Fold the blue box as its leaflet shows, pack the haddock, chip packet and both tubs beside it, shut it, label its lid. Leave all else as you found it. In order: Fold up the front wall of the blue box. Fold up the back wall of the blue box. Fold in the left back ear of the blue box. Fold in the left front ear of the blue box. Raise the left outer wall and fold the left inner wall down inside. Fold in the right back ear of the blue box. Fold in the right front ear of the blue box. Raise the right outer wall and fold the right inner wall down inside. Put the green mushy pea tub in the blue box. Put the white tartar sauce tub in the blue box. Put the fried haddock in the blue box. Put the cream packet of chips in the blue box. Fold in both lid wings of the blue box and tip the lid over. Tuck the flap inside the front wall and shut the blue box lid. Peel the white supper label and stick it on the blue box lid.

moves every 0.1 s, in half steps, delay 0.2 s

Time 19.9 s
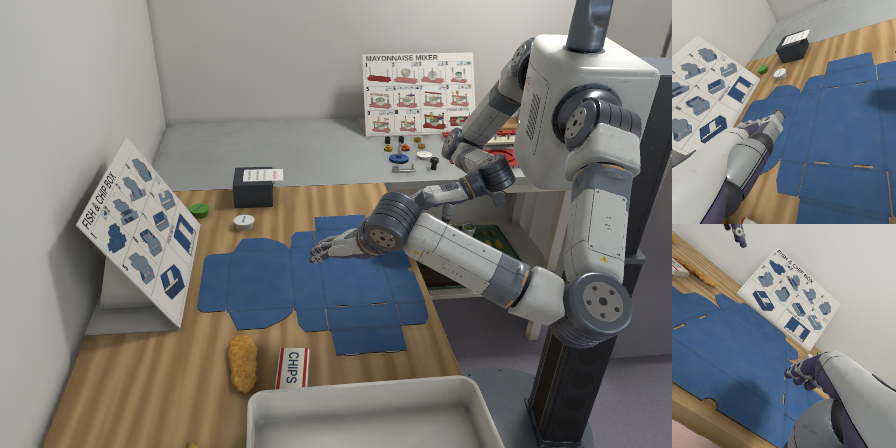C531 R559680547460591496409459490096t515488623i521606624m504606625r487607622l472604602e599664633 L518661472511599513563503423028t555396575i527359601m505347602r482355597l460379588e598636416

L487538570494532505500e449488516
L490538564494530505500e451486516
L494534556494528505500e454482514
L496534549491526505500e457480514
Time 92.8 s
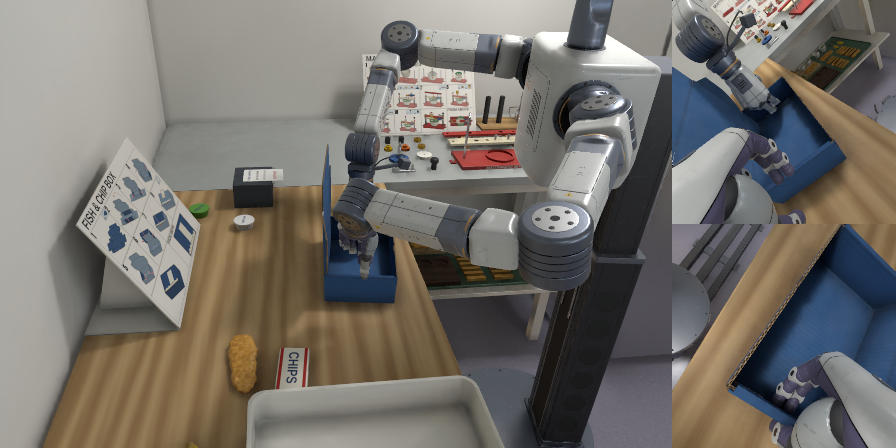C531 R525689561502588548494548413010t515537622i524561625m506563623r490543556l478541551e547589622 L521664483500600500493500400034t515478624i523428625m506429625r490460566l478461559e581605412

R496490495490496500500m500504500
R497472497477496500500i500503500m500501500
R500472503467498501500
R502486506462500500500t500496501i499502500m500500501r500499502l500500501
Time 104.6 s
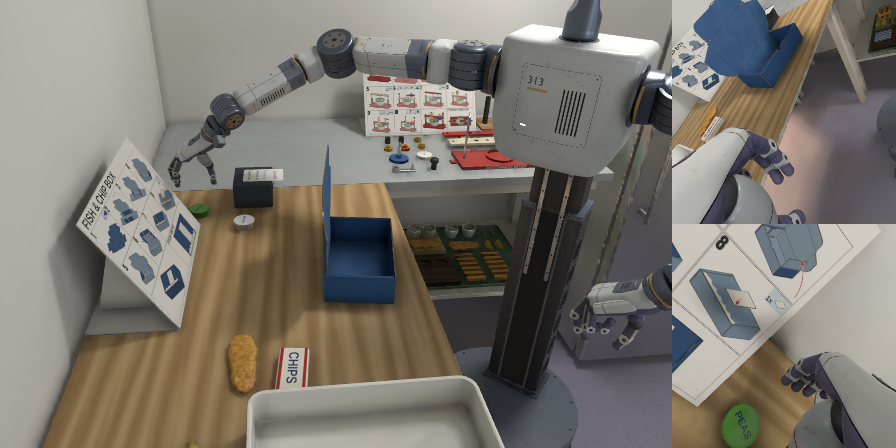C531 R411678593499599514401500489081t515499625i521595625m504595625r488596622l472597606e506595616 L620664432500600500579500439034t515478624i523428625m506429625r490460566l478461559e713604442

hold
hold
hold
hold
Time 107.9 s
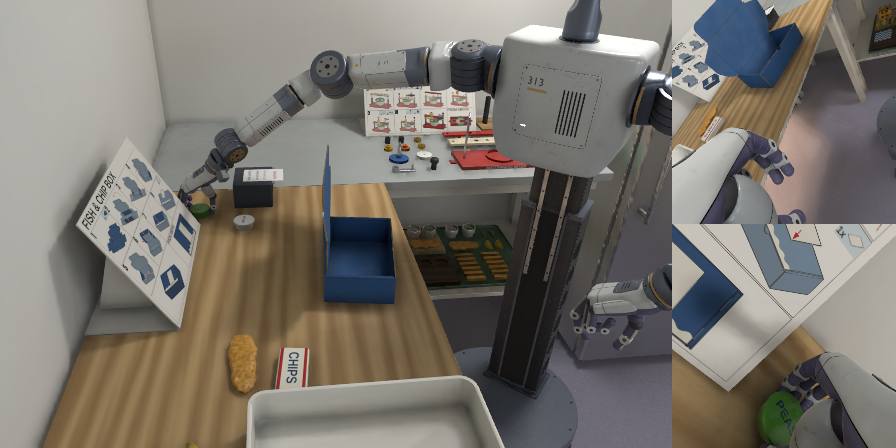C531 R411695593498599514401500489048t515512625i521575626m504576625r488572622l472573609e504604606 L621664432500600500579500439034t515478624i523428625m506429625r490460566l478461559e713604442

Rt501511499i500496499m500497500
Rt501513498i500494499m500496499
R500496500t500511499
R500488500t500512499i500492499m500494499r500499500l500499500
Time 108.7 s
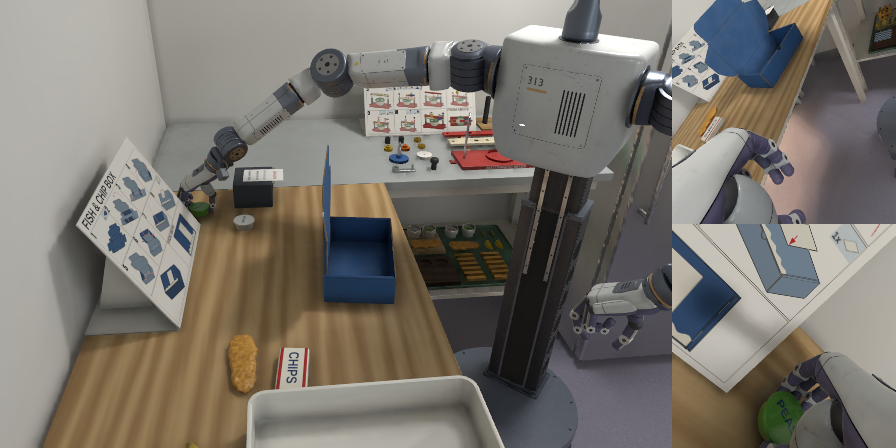C531 R411692593499599514401500489045t515515624i521574625m504575625r488569622l472571609e504601609 L620664432500600500579500439034t515478624i523428625m506429625r490460566l478461559e713604442

hold
hold
hold
R515474480500488500500
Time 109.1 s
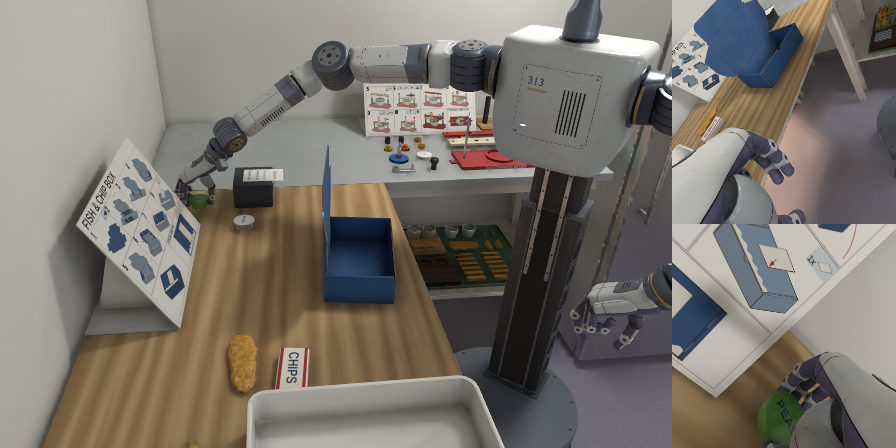C531 R411688592498599514401500489045t515515624i521574625m504575625r488569622l472571609e504599611 L621664432500600500579500439034t515478624i523428625m506429625r490460566l478461559e713604442

R533450458500472500500
R550446434500458500500
R561462423500450500500
R566474413500444500500
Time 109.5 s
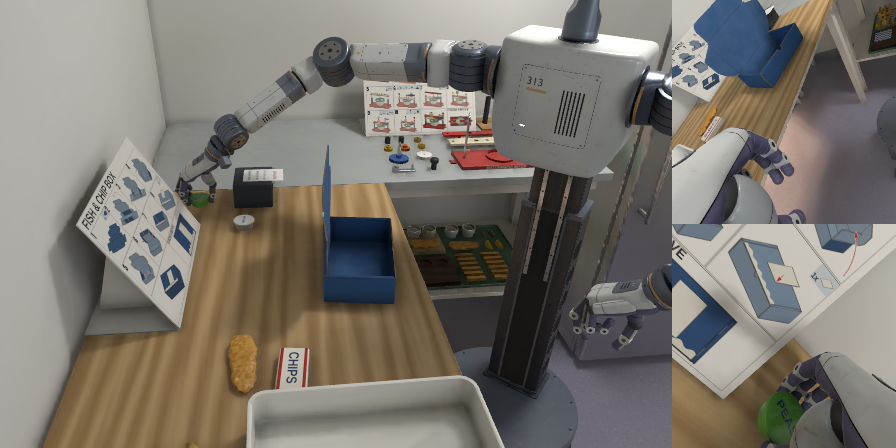C531 R415682587497599514403500478045t515515624i521574625m504575625r488569622l472571609e507595618 L620664432500600500579500439034t515478624i523428625m506429625r490460566l478461559e713604442

R563478413499442498500
R565478412499442498500
R565476414499444498500
R566478413500444500500
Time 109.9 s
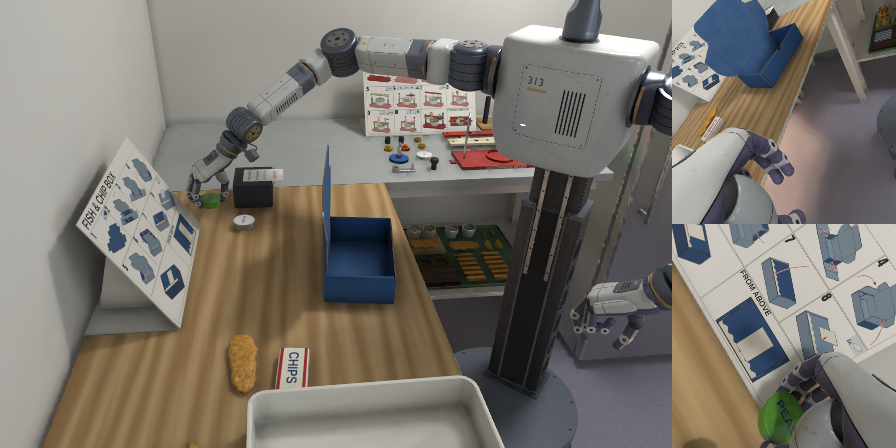C531 R427677571492599512417500444045t515515624i521574625m504575625r488569622l472571609e510593625 L620664432500600500579500439034t515478624i523428625m506429625r490460566l478461559e713604442

R566476413499444498500
R565478412499444498500
R565478414499444498500e491492482 Le499500498
R563478413500442500500
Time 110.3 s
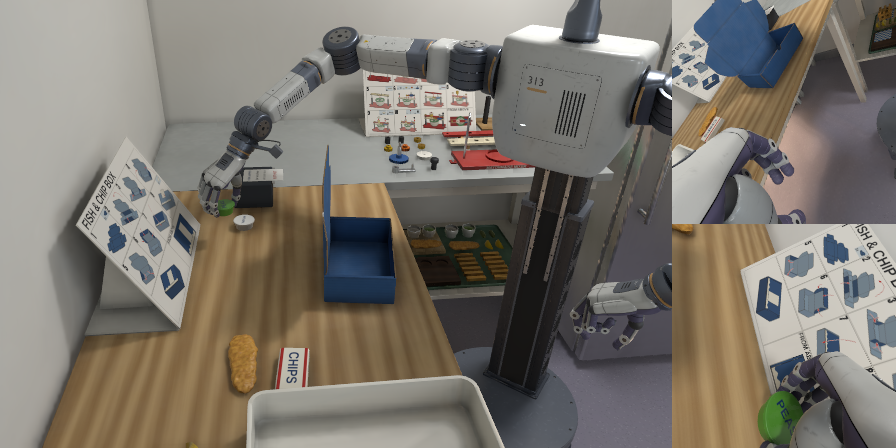C531 R440672554488599508444500417045t515515624i521574625m504575625r488569622l472571609e510593625 L621664432500600500579500439034t515478624i523428625m506429625r490460566l478461559e713604442

R558476420500446500500
R540486447500464500500
R518494478
hold
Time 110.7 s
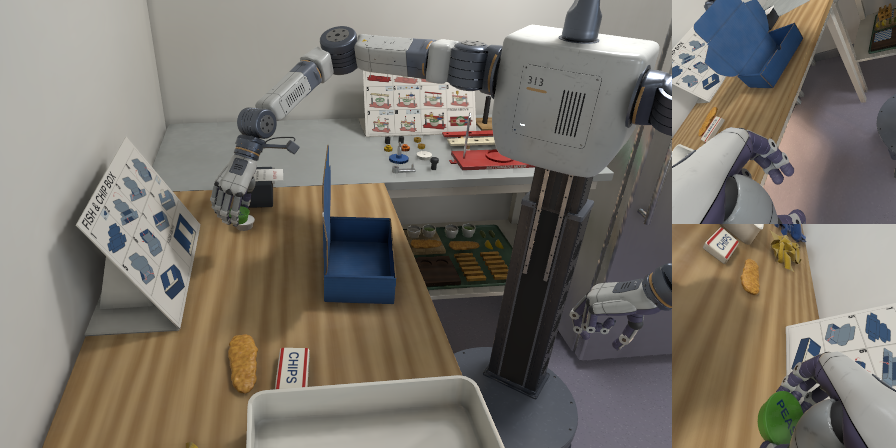C531 R451668537486599503478500402045t515515624i521574625m504575625r488569622l472571609e508592620 L620664432500600500579500439034t515478624i523428625m506429625r490460566l478461559e713604442

hold
hold
hold
hold
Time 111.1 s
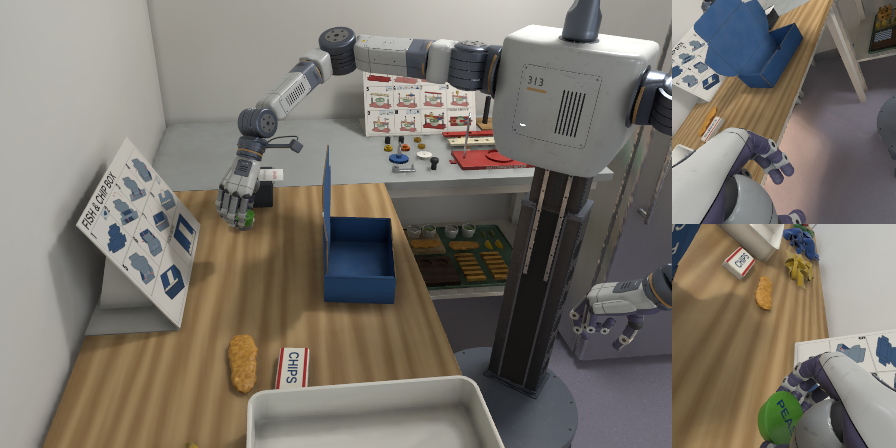C531 R452668536486599503481500402045t515515624i521574625m504575625r488569622l472571609e508592620 L620664432500600500579500439034t515478624i523428625m506429625r490460566l478461559e713604442

L502502499
hold
hold
hold
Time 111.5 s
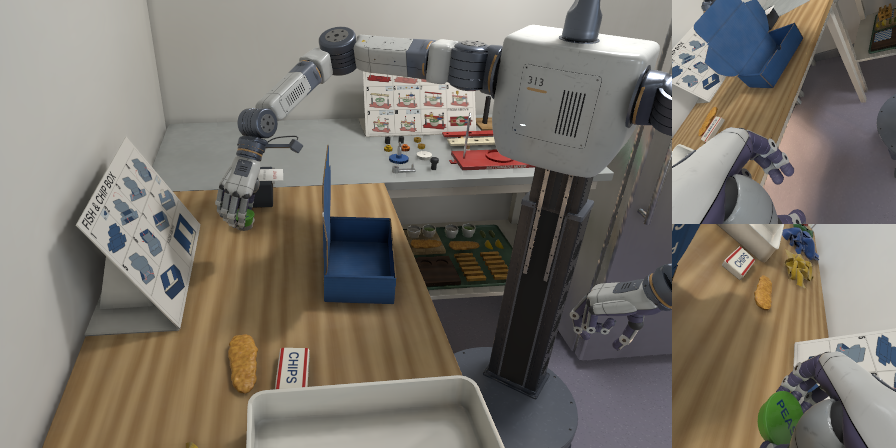C531 R452668536486599503481500402045t515515624i521574625m504575625r488569622l472571609e508592620 L621664432500600500579500439034t515478624i523428625m506429625r490460566l478461559e713604442

B500500499
B500500492
B500500480
B500500465
Rt499512498 B500500451
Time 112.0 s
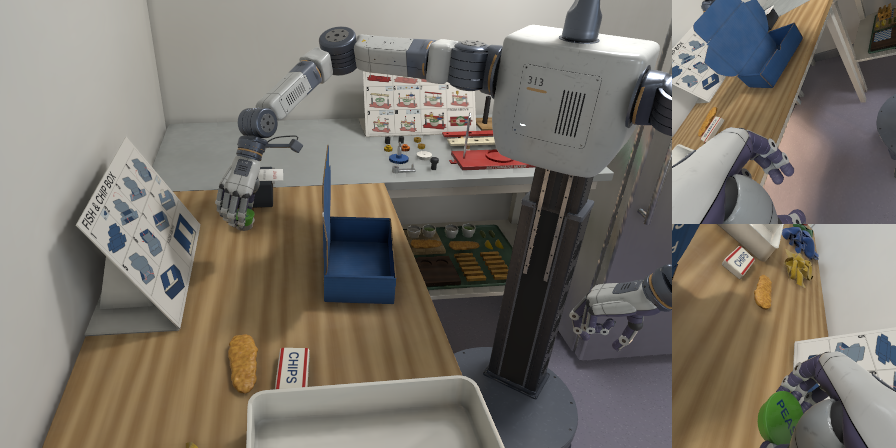C531 R452668539486599503479500402045t515515624i521574625m504575625r488569622l472571609e509592623 L619664432500600500578500438034t515478624i523428625m506429625r490460566l478461559e710604441

B500500439
B500500431
Rt500512499r500498499 B500500425
B500500422
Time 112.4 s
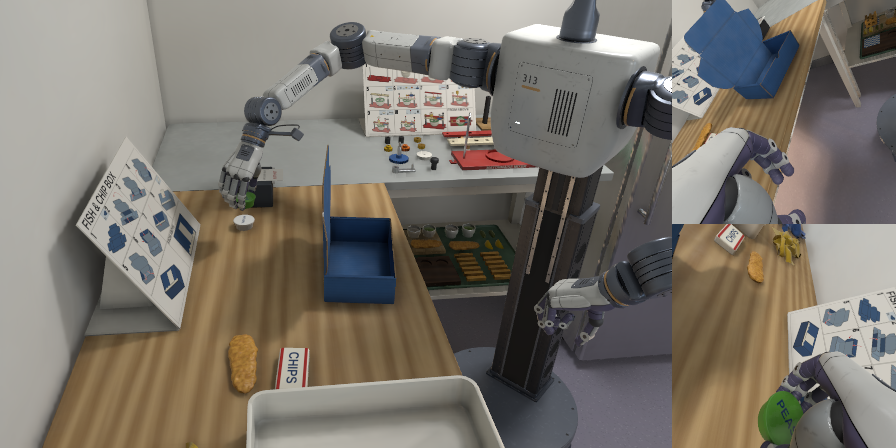C531 R450668567487599505465500406045t514515624i521574625m504575625r488569622l472571609e520592644 L600664437500600500568500427034t515478624i523428625m506429625r490460566l478461559e689604431

B500500423
B500500427
B500500434
B500500443
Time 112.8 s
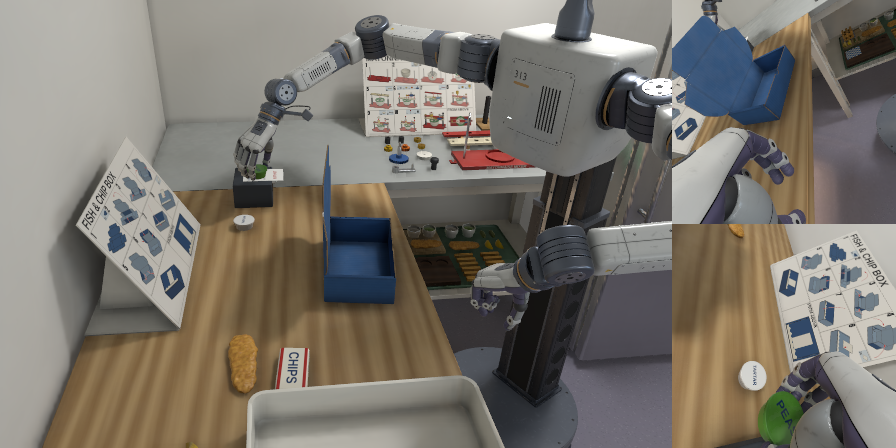C531 R455668609488599508445500416045t514515624i521574625m504575625r488569621l472571609e540592668 L572664449500600500551500414034t515478624i523428625m506429625r490460566l478461559e658604424

B500500456
B500500470
B500500485
hold
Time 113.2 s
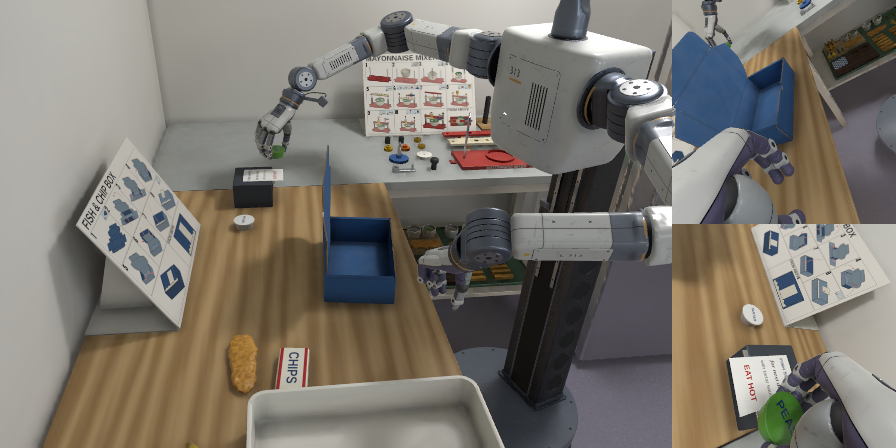C531 R464668636489599509433500425045t514515624i521574625m504575625r488569621l472571609e555592681 L556664461500600500537500407034t515478624i523428625m506429625r490460566l478461559e639604423

hold
hold
hold
hold
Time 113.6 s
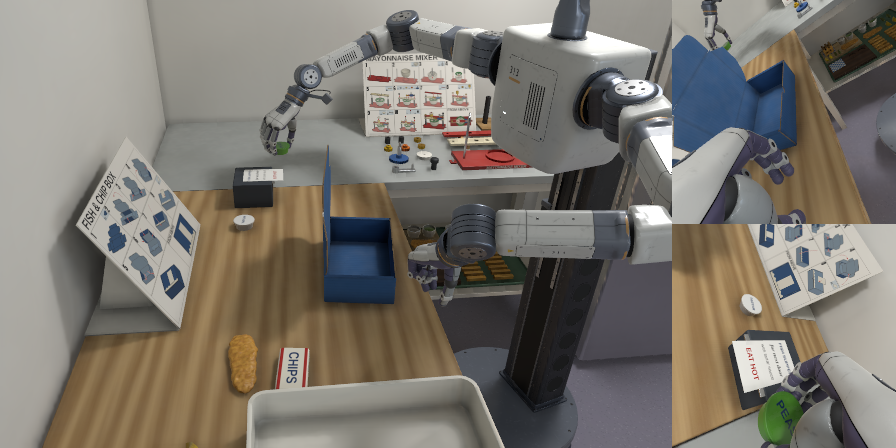C531 R465668639490599510432500426045t514515624i521574625m504575625r488569621l472571609e556592681 L554664462500600500536500407034t515478624i523428625m506429625r490460566l478461559e638604423

R536502471500494500500
R570504441500488500500
R596504418500484500500
R595502421500484500500
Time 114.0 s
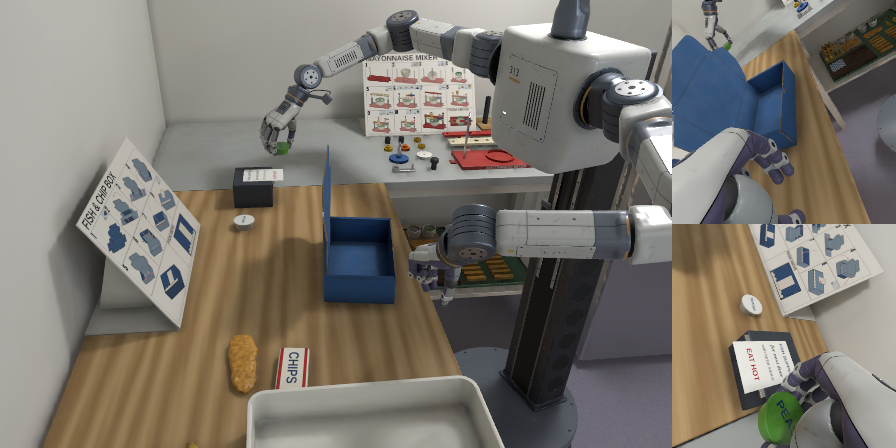C531 R469668636489599509434500425045t514515624i521574625m504575625r488569621l472571609e559592683 L554664462500600500536500407034t515478624i523428625m506429625r490460566l478461559e638604423

R596504418500484500500
R592506420499484498500
R592506420499484498500t502512498i499494499m501495498r500499500
R595506421499484498500
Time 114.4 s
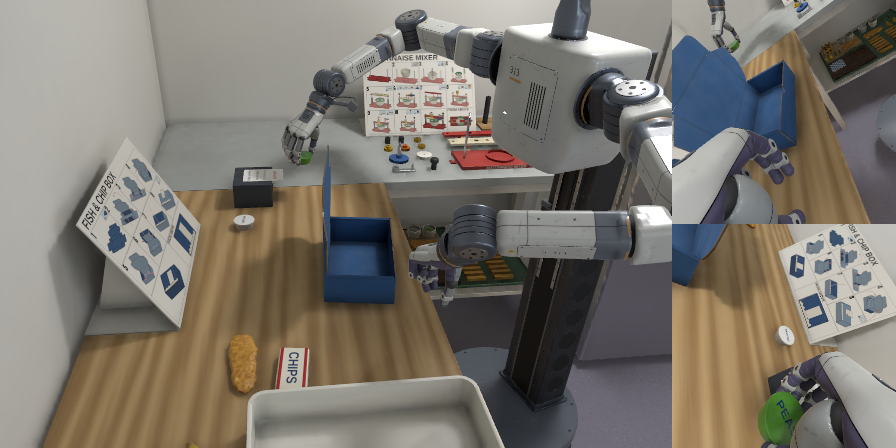C531 R487669620488599509442500418045t514515624i521574625m504575625r488569621l472571609e564592686 L554664462500600500536500407034t515478624i523428625m506429625r490460566l478461559e638604423

R595504421500484500500
R592504420500484500500
R590506417499484498500
R583508412499484498500t499512499
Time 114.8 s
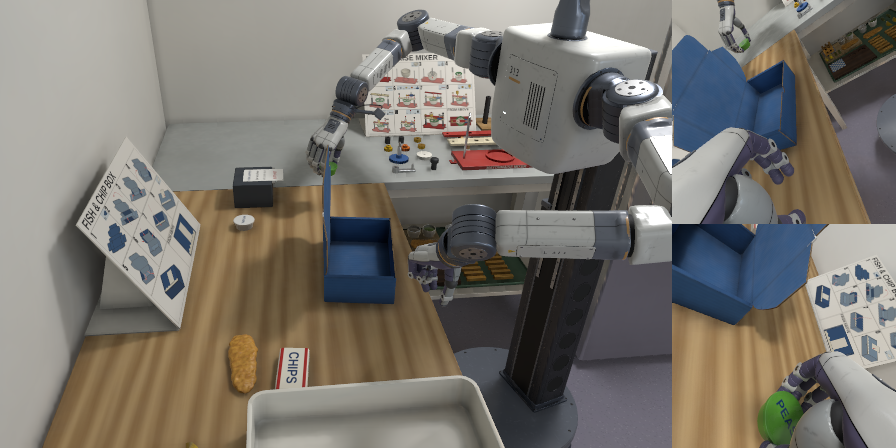C531 R505670605487599507451500413045t516515624i520574625m504575625r488568621l472571609e564593686 L554664462500600500536500407034t515478624i523428625m506429625r490460566l478461559e638604423

R569508404499482498500e435502460
R550506393500480500500e412500442
R525508385500480500500
R506510380500480500500
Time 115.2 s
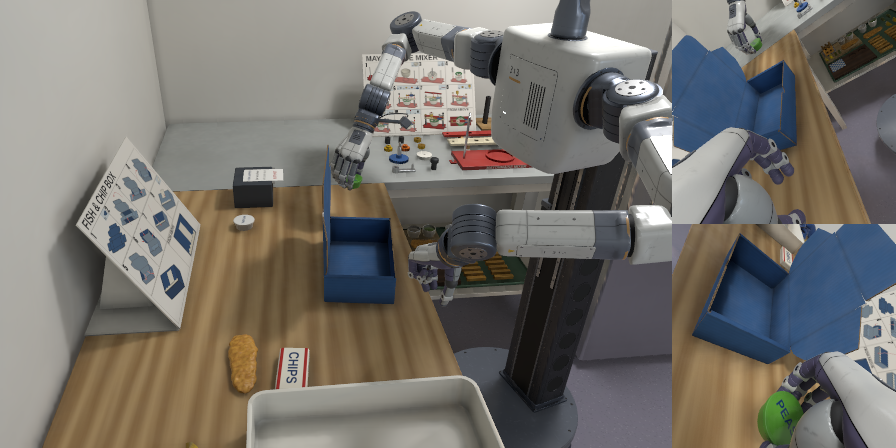C531 R520671587487599505462500408045t515515624i520574625m504575625r488568621l472571609e553593679 L554664462500600500536500407034t515478624i523428625m506429625r490460566l478461559e638603423

R489510378499480498500
R479510381499480498500
R476514384500482500500
R477520392500484500500e438508391
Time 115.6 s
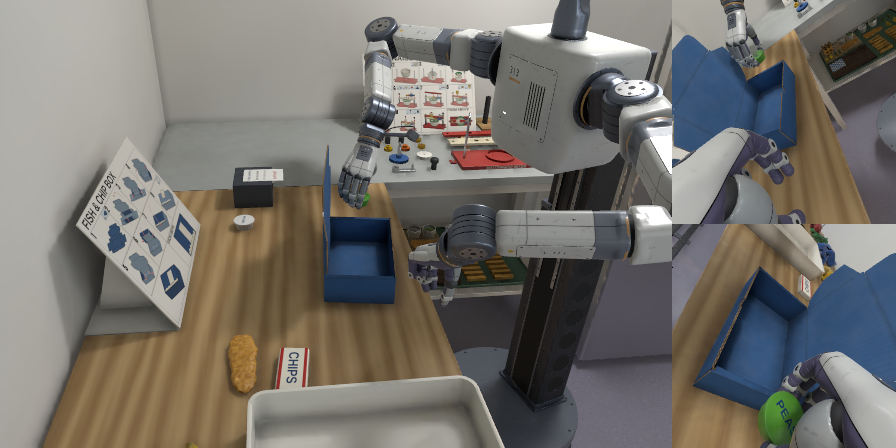C531 R521673564487599504474500403045t515515624i520574625m504575625r488568621l472571609e534596660 L554664462500600500536500407034t515478624i523428625m506429625r490460566l478461559e638604423

R485546424498488501500e460520419
R491568461498492501500
R497580490
R500574500
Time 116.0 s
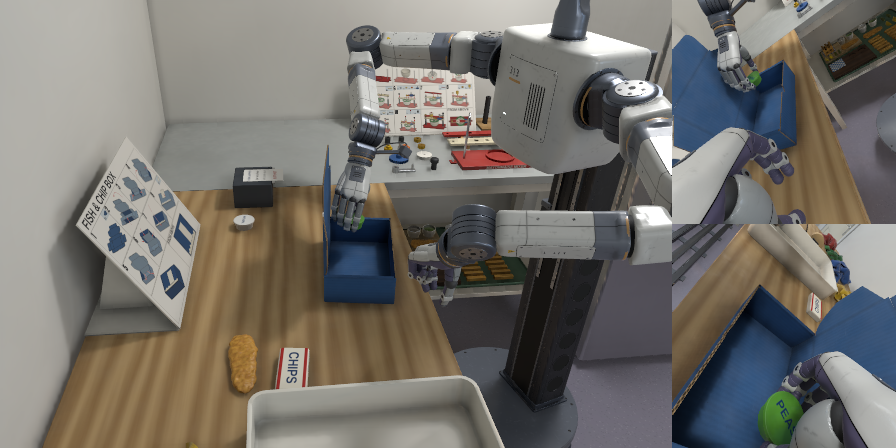C531 R517679545486599503484500401045t515515624i520574625m504575625r488568621l472571609e525599643 L554664462500600500536500407034t515478624i523428625m506429625r490460566l478461559e638604423

R501558502
R501542502
R500522500
hold
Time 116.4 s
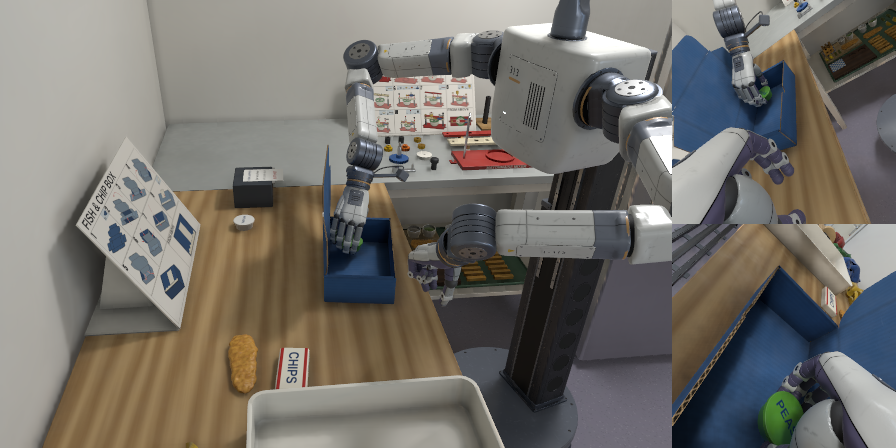C531 R517693545486599502485500401045t515515624i520574625m504575625r488568621l472571609e525607641 L554664462500600500536500407034t515478624i523428625m506429625r490460566l478461559e638604423

hold
hold
hold
Rt500509499i500495499m500496499
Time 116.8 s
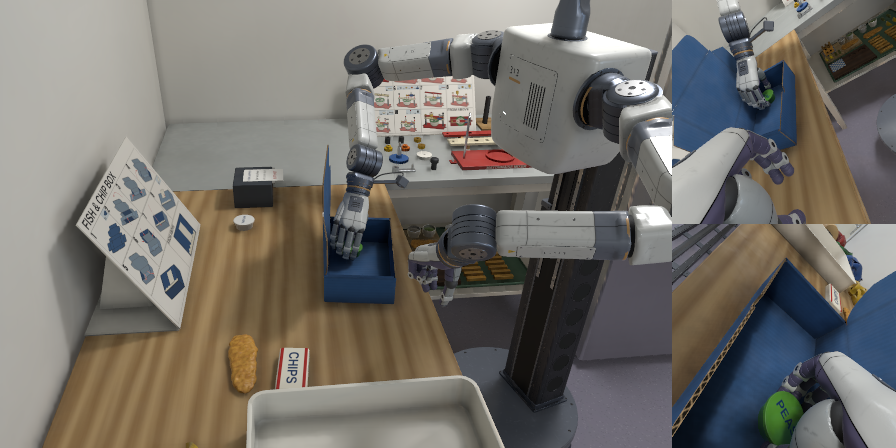C531 R517695545486599502485500401045t515515624i520574625m504575625r488568621l472571609e525608641 L554664462500600500536500407034t515478624i523428625m506429625r490460566l478461559e638604423

Rt500503500i500498500m500499500
Rt500499500i500501500m500501500r500501500l500501500
Rt500497500i500503500m500503500r500504500l500504500
Rt500495500i500505500m500505500r500506500l500506500
Rt500490500i500513500m500512500r500513501l501516500
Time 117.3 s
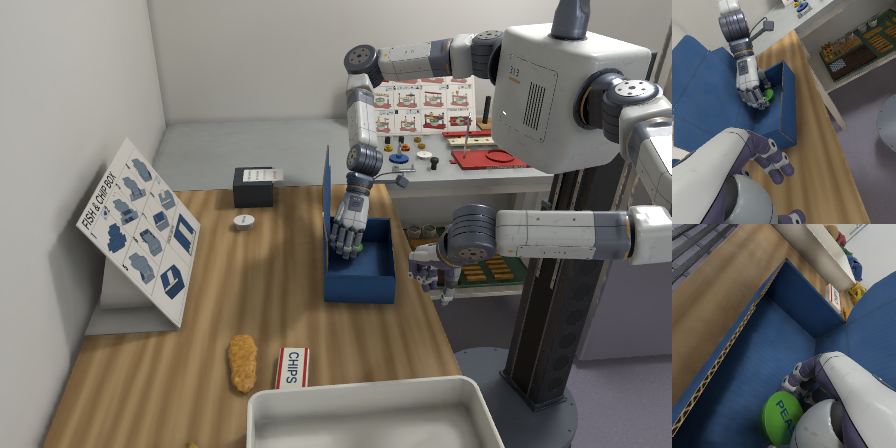C531 R517695545486599502485500401049t515513624i521576625m504576625r488570621l472572609e525608641 L554664462500600500536500407034t515478624i523428625m506429625r490460566l478461559e638604423

Rt500494500i500510500m500509500r500514501
Rr500512500
Rt500501500r500507499
Rl500502500
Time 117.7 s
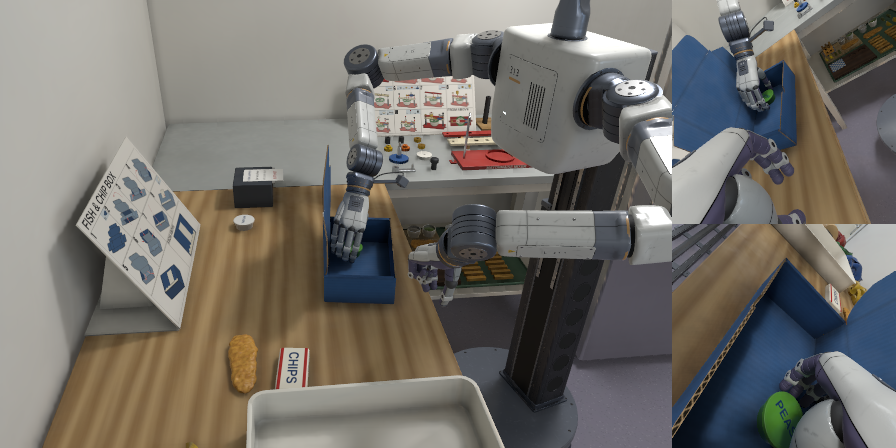C531 R517695545486599502485500401067t515505624i521587625m504587625r488585622l473588609e525608641 L554664462500600500536500407034t515478624i523428625m506429625r490460566l478461559e638604423

hold
R500496500
R500488500
R500462500
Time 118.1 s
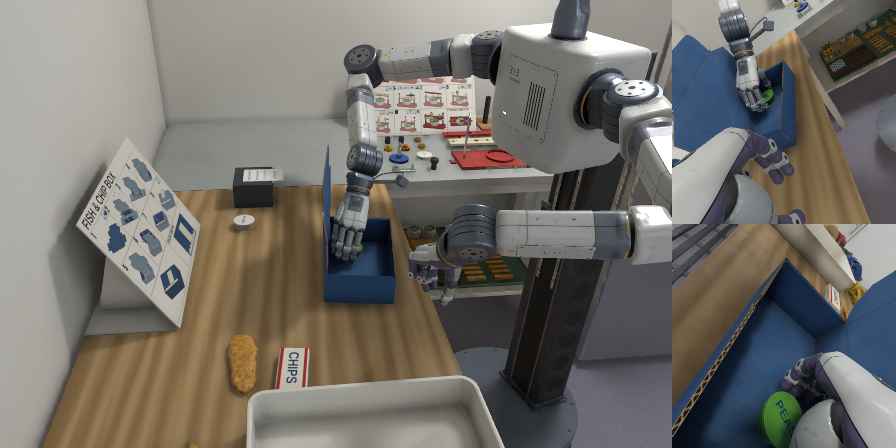C531 R517694545486599502485500401066t515506624i521587625m504587625r488588621l473590609e525608641 L554664462500600500536500407034t515478624i523428625m506429625r490460566l478461559e638604423

R498434501
R501406507e499436521
R505400522500502500500
R511426558500504500500
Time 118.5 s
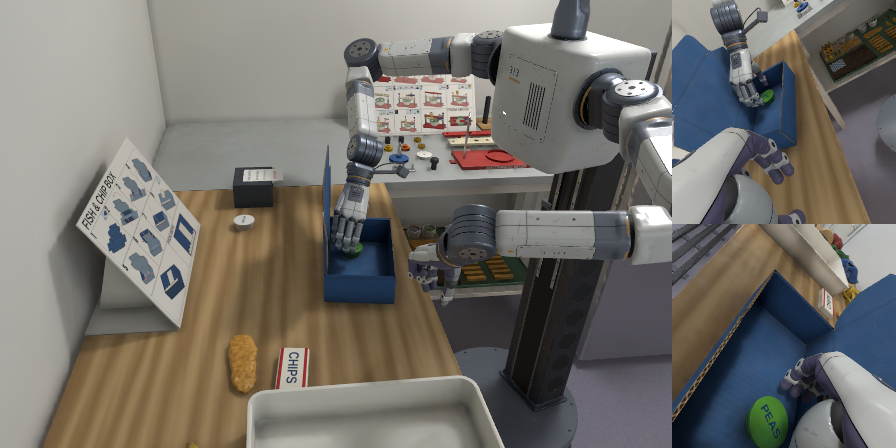C531 R517683545486599502485500401066t515506624i521587625m504587625r488588621l473590609e525601643 L554664462500600500536500407034t515478624i523428625m506429625r490460566l478461559e638604423

R517464594502508499500
R520490617502508499500
R520498620500508500500
R520500620500508500500
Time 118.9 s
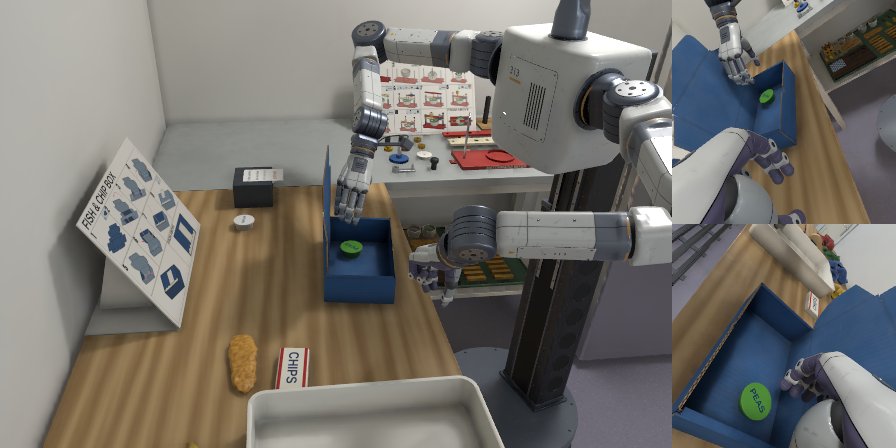C531 R520673560486599503481500402066t515506624i521587625m504587625r488588621l473590609e533595659 L554664462500600500536500407034t515478624i523428625m506429625r490460566l478461559e638604423

R517502620500512500500
R499500614502518499500
R474502605502528499500
R434500568502538499500
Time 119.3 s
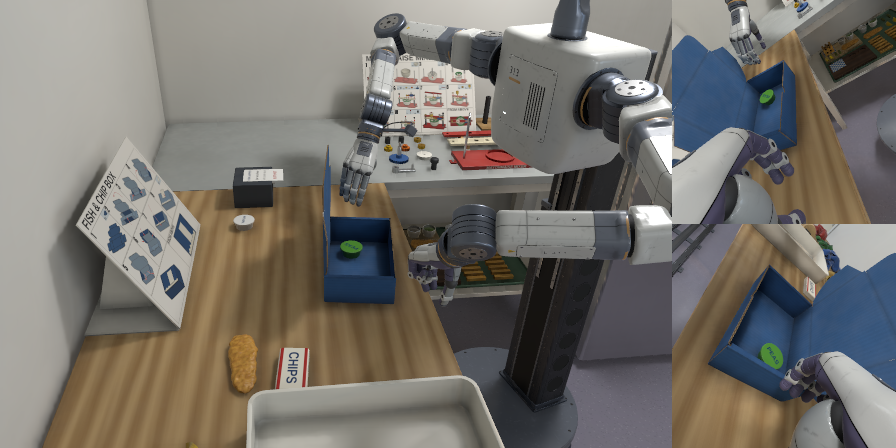C531 R523673583486599503473500404066t515506624i521587625m504587625r488588621l473590609e553594679 L554664462500600500536500407034t515478624i523428625m506429625r490460566l478461559e638604423

R403502529500548500500e481494489
R383502492500552500500
R377500475500552500500
R377498468500550500500
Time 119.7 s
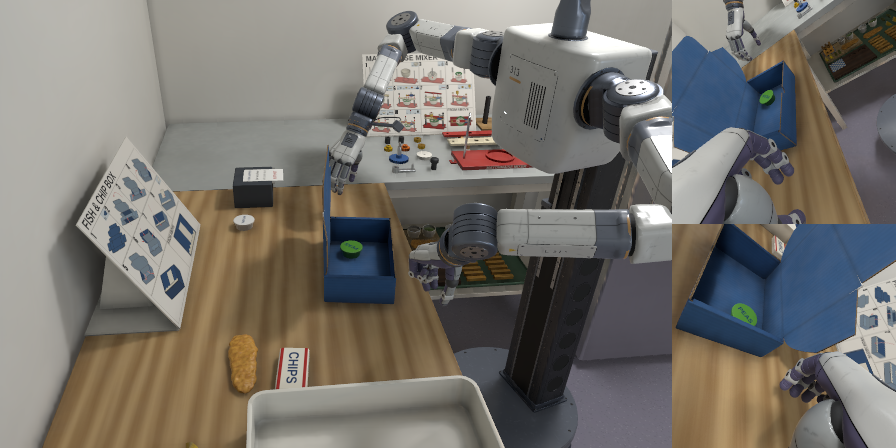C531 R507674592488599507447500416066t515506624i521587625m504587625r488588621l473590609e553593680 L554664462500600500536500407034t515478624i523428625m506429625r490460566l478461559e638604423

R381498470501548502500
R380500469501550502500
R381500467500550500500e431502417
R381500467500550500500
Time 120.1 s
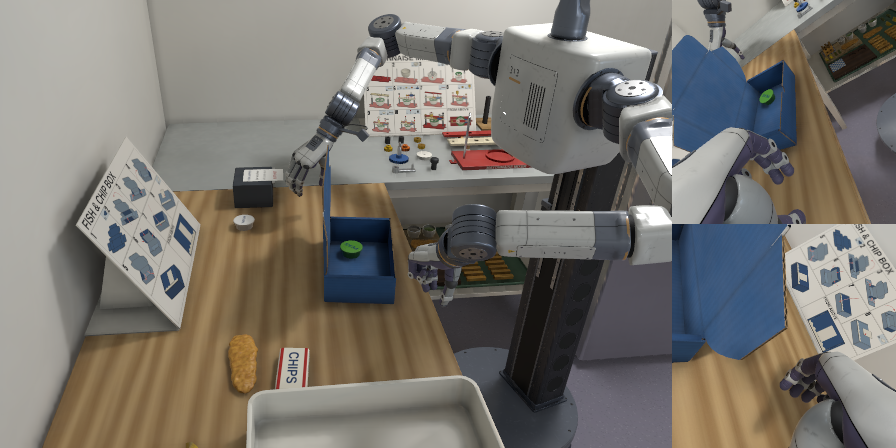C531 R483673587492599511422500438066t515506624i521587625m504587625r488588621l473590609e539594667 L554664462500600500536500407034t515478624i523428625m506429625r490460566l478461559e638604423

R380498469501550502500
R382502469501548502500
R384506470501548502500e450516394
R402530474501540502500e460524396
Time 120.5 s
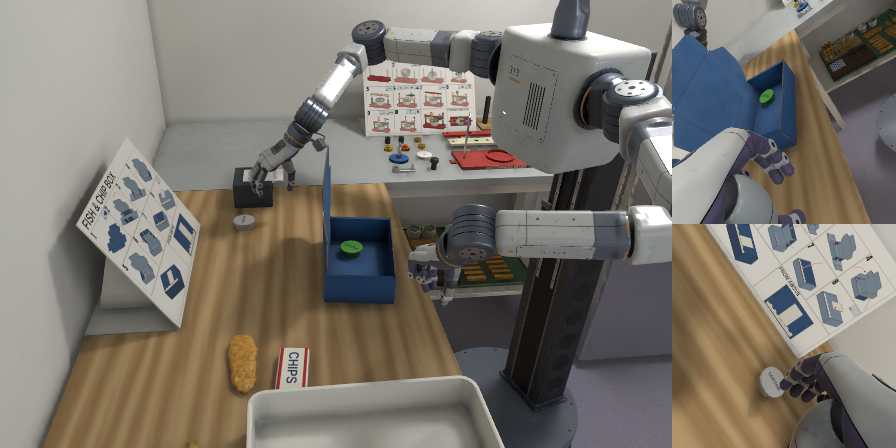C531 R460673581496599513406501467066t515506624i521587625m504587625r488588621l473590609e527595649 L554664462500600500536500407034t515478624i523428625m506429625r490460566l478461559e638604423

R425554481501530502500e473534409
R457548488501518502500
R483524495
hold
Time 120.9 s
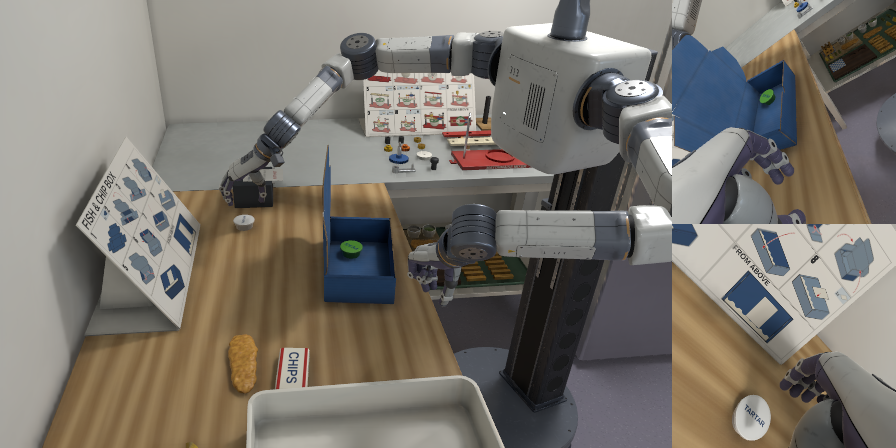C531 R445681577499599514401501489066t515506624i521587625m504587625r488588621l473590609e521600632 L554664462500600500536500407034t515478624i523428625m506429625r490460566l478461559e638604423

hold
hold
hold
hold
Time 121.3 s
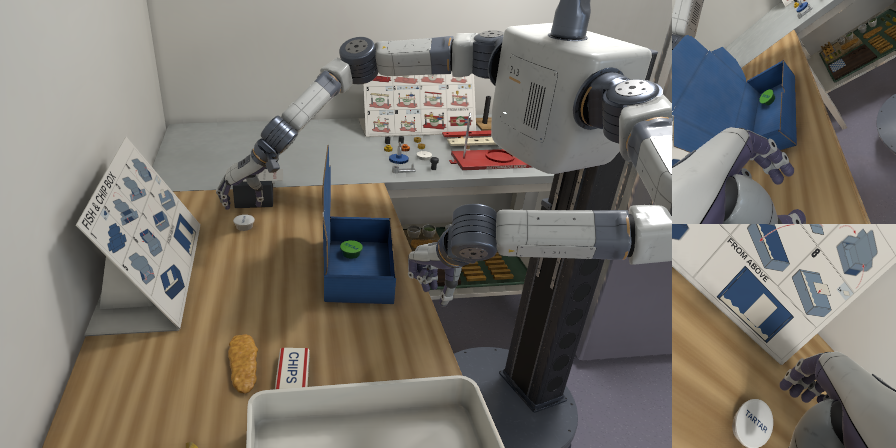C531 R445681577498599514401500489066t515506624i521587625m504587625r488588621l473590609e521601631 L554664462500600500536500407034t515478624i523428625m506429625r490460566l478461559e638604423

R499502498
hold
hold
hold
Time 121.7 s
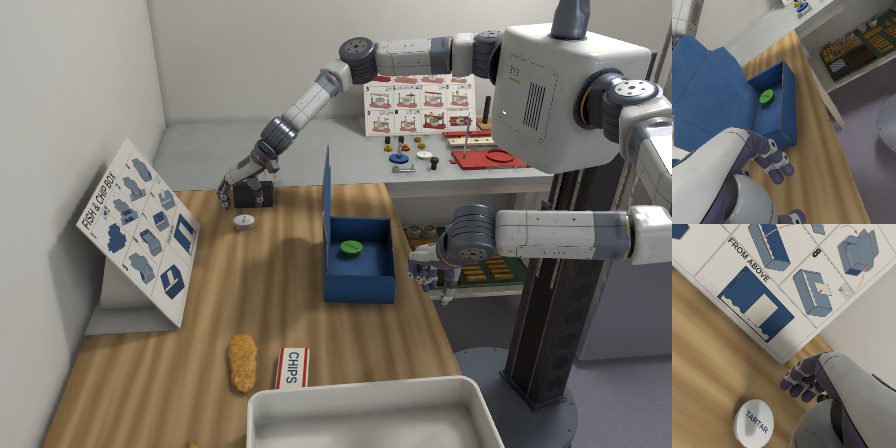C531 R445681577498599514401500489066t515506624i521587625m504587625r488588621l473590609e521601631 L554664462500600500536500407034t515478624i523428625m506429625r490460566l478461559e638604423

R502524499t500495500i500506500m500506500r500505500l500505498
R503546500t500492500i500508500m500508500r500508500l500507497
R503558500m500507500
R500548500
R500542500
